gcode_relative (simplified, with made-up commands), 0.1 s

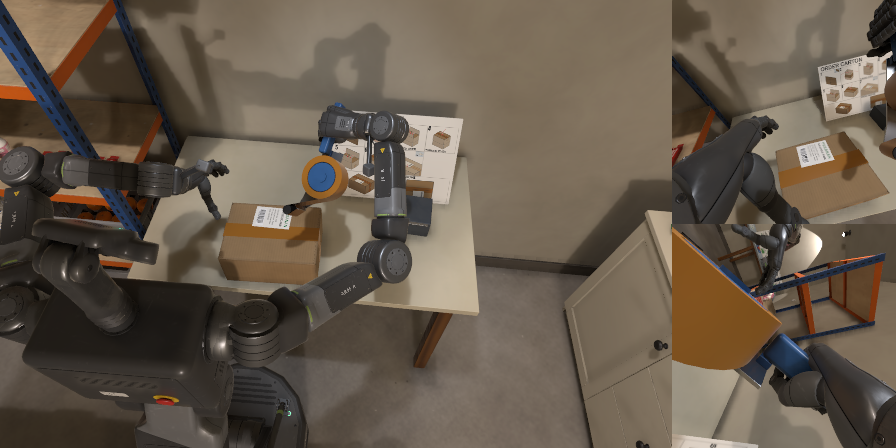R 586 -305 1218, 61 27 -75, -5 95 30, 0, tips 36 61 104, 20 35 72, 5 33 72, -9 29 69, -22 29 69. L 405 -53 1160, 1 -41 -91, -99 -11 3, 96, tips 14 27 114, 21 -121 114, 4 -121 115, -12 -120 113, -27 -114 95. Base. Camera -282 -397 2047, 57 4 -82, 8 -100 0

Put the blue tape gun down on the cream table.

T1 G91 G1 X5.1 Y19.2 Z-5.3 A0.1 B2.2 C-1.1 S0.0
T2 G91 G1 X-0.3 Y4.0 Z16.8 A-1.2 B1.7 C6.6 S96.0
T2 M100 (little) -0.1 1.0 1.2
